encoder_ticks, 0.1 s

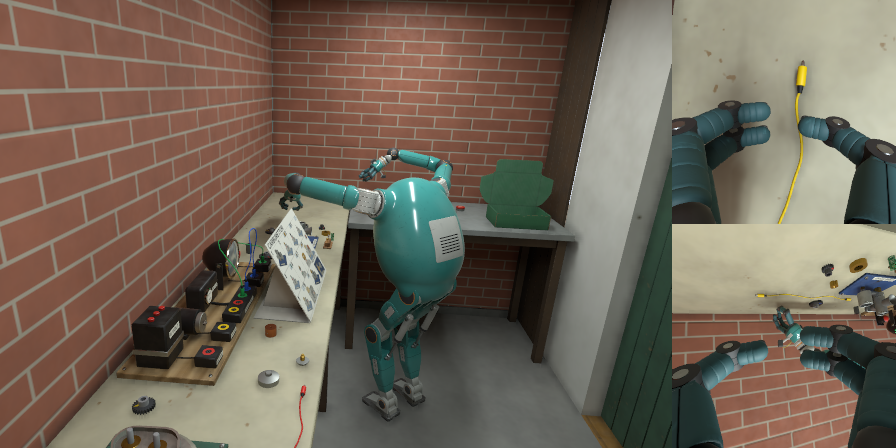R joints 99 84 -56 107 124 -51 -113, 533 -119 240, 28 75 -59, -92 38 5, 26, tips 0 -22 129, 12 21 130, -12 21 130. L joints 108 66 -87 79 -91 50 -89, 708 236 68, 51 -18 -84, -59 -79 -19, 23, tips 0 21 130, 12 -19 131, -12 -19 131. Torso joints 417. Base. Camera -1324 1451 752, 76 -57 -31, -59 -80 4
3172,3002,1406,3270,3463,1469,767,26,0,-22,129,12,21,130,-12,21,130,3280,2799,1059,2949,1015,2618,1033,23,0,21,130,12,-19,131,-12,-19,131,417,0,0,2048

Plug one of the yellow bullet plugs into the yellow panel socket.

3172,3003,1406,3270,3463,1469,767,26,0,-22,129,12,21,130,-12,21,130,3259,2799,1049,2963,973,2562,1017,23,0,21,130,12,-19,131,-12,-19,131,417,0,0,2048
